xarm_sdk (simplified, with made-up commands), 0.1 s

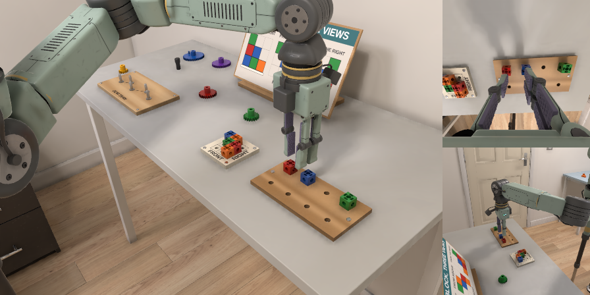R 709 -63 70, -1 0 -100, 17 -99 0, 31. Camera 369 -553 475, 30 78 -55, 91 -41 -8
arm.set_servo_cartesian([709.2, -62.8, 70.4, -179.7, 0.5, 9.7])
arm.set_gripper_position(220)

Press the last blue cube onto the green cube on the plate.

arm.set_servo_cartesian([717.1, -81.1, 59.4, -179.8, -0.1, 9.5])
